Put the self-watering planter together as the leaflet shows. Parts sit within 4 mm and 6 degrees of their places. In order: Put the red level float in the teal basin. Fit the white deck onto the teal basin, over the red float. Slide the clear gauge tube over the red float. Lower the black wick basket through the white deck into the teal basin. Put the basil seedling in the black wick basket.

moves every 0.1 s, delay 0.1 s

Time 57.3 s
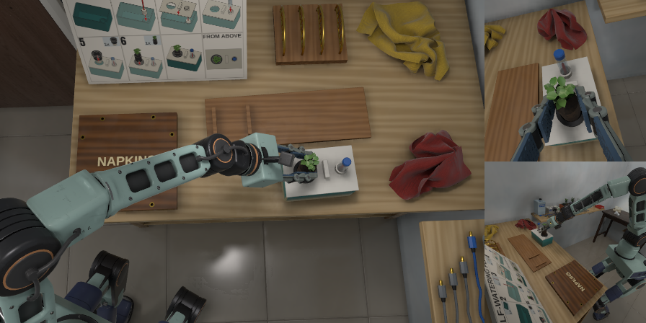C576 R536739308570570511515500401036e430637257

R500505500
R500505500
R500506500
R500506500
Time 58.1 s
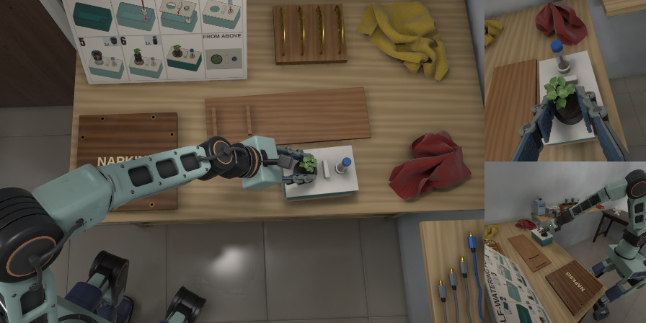C576 R536744308570571511515500401036e430639261

R500505500
R500503500
R500502500
hold
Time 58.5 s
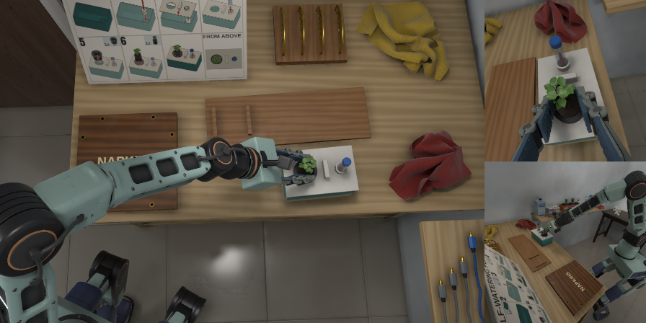C576 R536746308570570511515500401036e429641263

hold
R500500500500500500521
hold
hold
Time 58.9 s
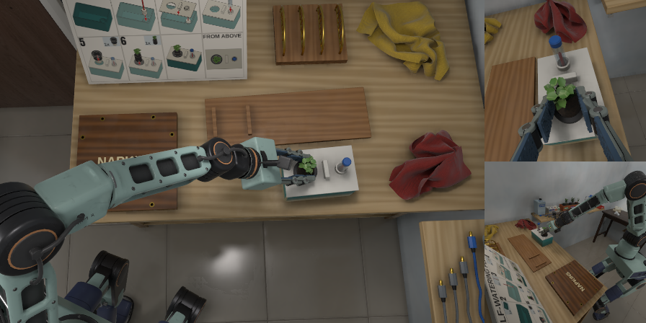C576 R536746308570570511515500401040e429641263

hold
hold
R493497498
R483493497
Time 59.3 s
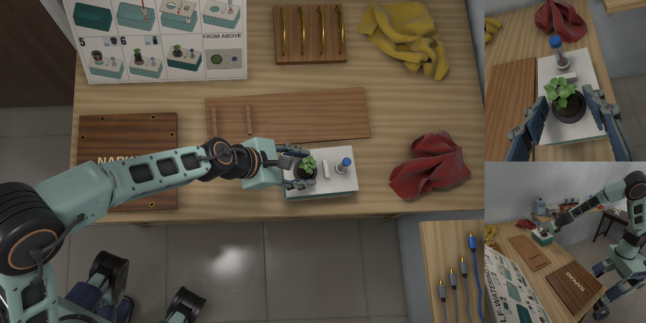C576 R535746308570571511515500401057e429641263

R474483496
R469473496
R476461496
R488450498
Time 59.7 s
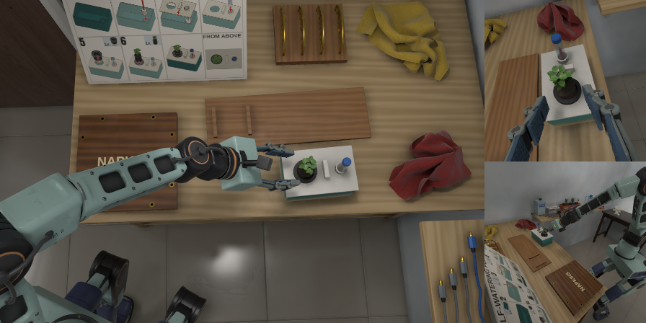C576 R524737306570570512516500401057e422635256

R497449499
R498454500
R499463500
R500470500
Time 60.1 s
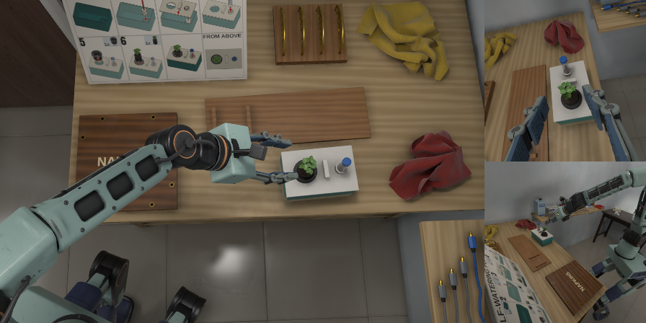C576 R522716306570571512516500401057e421627240

R501482500
R500493501
hold
hold
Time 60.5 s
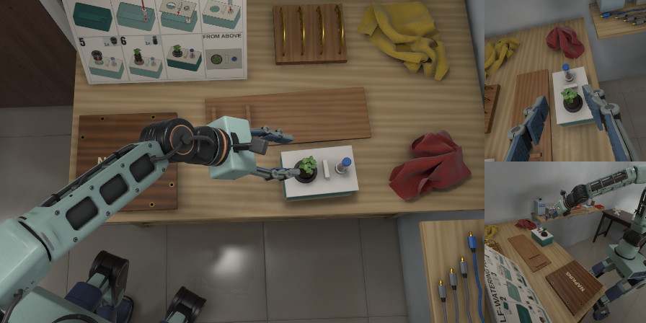C576 R522709306570571511516500401057e421626236

hold
R500500500
hold
hold
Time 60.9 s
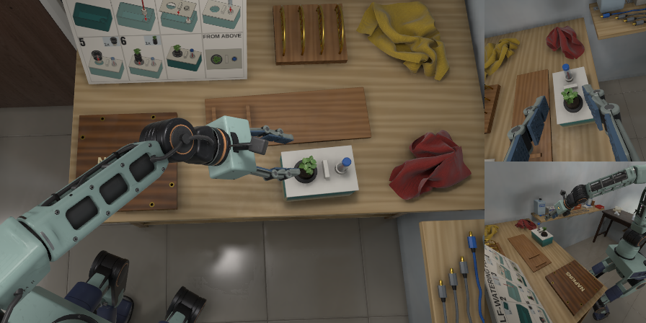C576 R522709306570571511516500401057e421626236

hold
hold
hold
hold
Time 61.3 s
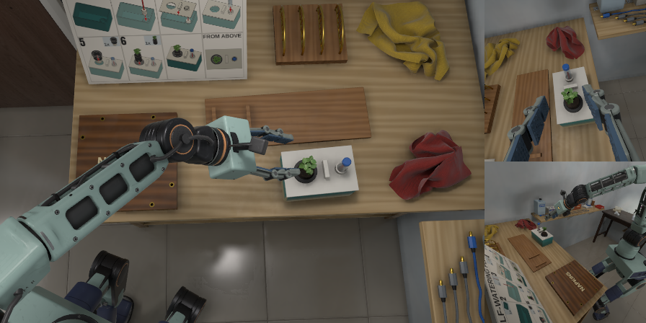C576 R522709306570571511516500401057e421626236

done
